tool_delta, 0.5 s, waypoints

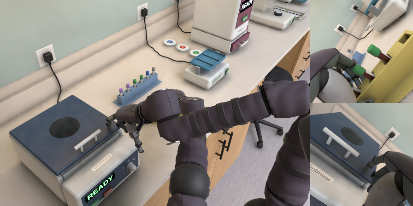R -86 694 627, -10 99 7, -79 -12 60, 84, tips 15 -25 137, 14 114 139, 6 35 80, -9 32 70, -23 32 63. L 80 829 921, -33 89 32, 4 35 -93, 28, tips 15 -18 140, 21 -61 140, 4 -61 140, -12 -60 136, -27 -59 121. Camera 868, 1 65 76, 100 -1 0

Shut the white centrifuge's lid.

R499498511506500500485t500500500i503489504m500500500r500500500l500500499 L500499501500500500485t500493499i500504499m500502499r500501500l500500500
